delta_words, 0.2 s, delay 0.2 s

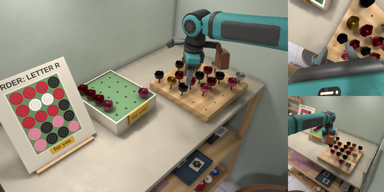R 176 570 825, -5 100 -1, 4 1 100, 56. Camera 1515, 0 63 78, 100 -1 0

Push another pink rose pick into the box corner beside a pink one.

R right 82 down 21 away 25 ccw 1
